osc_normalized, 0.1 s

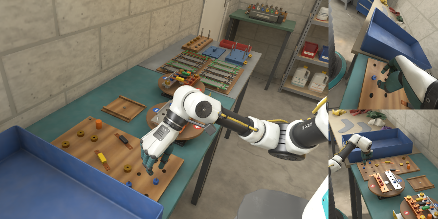R 361 -244 55, 0 0 -100, 50 86 0, 12, tips 15 28 124, 15 66 125, 6 43 74, -10 40 66, -21 39 59. Base. Camera 252 235 598, 19 -81 -56, -95 -30 12

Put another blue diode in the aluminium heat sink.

[-0.003, 0.012, -0.025, 0.000, 0.000, 0.000, 0.75, 0.000, 0.000, 0.000, 0.000, 0.000, 0.000, 0.000, 0.000, 0.000, 0.000, 0.000, 0.000, 0.000, 0.000, 0.000, 0.000, 0.000, 0.000]
